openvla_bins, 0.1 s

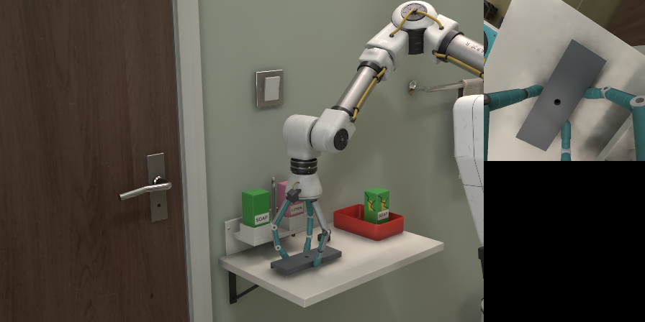R 141 221 1410, 2 97 24, -62 -18 77, 63, tips 0 -42 199, 30 21 198, -29 20 199. Camera 1351, -3 -97 -22

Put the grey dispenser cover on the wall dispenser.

127 111 125 128 128 128 71 128 127 128 128 128 128 128 128 128
